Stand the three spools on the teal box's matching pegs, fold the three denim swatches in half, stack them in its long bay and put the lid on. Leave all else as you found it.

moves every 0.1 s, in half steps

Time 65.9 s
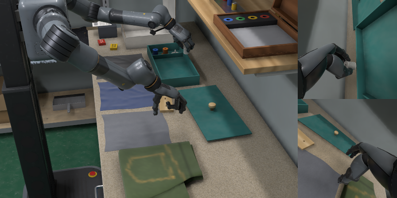C532 R516717585500600500598500518080t517498623i528595625m506595625r487540567e434620530 L543722735532588534427500568022t517471623i525433624m506432624r487458557e426679756

hold
R501502496 L502502497
hold
R500500500
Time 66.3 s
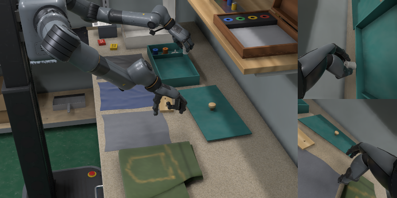C532 R516717585500600500598500519080t517498623i528595625m506595625r487540567e434620530 L543722734532588535426500568022t517471623i525433624m506432624r487458557e425679756

hold
hold
L500498500
hold
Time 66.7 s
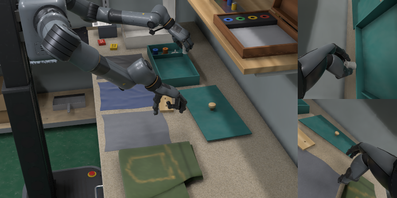C532 R516717585500600500598500519080t517498623i528595625m506595625r487540567e435620530 L543722735532588535426500568022t517471623i525433624m506432624r487458557e425679756

hold
hold
L493500522500504500500
L486500546497510501500
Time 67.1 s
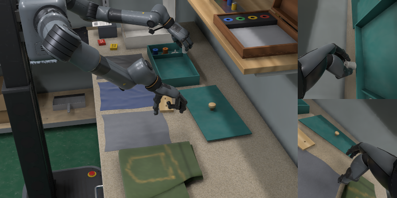C532 R516717585500600500598500519080t517498623i528595625m506595625r487540567e435620530 L542722738532588534428500569022t517471623i525433624m506432624r487458557e424679758

L479500572496518502500
L475502593497524505500
L471502603496524507500
L472500601495524504500
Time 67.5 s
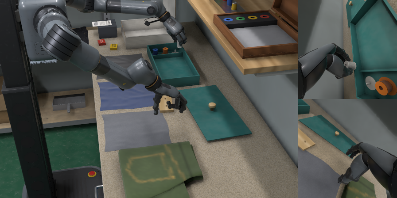C532 R516717586500600500598500519080t517498623i528595625m506595625r487540567e435620530 L536723758534590526440500580022t517471623i525433624m506432624r487458557e420670766

L475508589495522504500
L482518572497518505500
L490532541498510503500
L496538514
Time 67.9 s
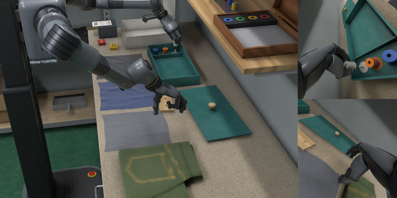C532 R516717585500600500598500519080t517498623i528595625m506595625r487540567e435620530 L533728770535592519449501586022t517471623i525433624m506432624r487458557e421668767

L498526503
hold
hold
hold
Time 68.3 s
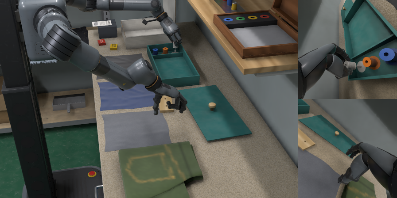C532 R516717585500600500598500519080t517498623i528595625m506595625r487540567e435620530 L533730771535592520449501586022t517471623i525433624m506432624r487458557e421669766

L497508501
L497516501
L497522501
L499522502
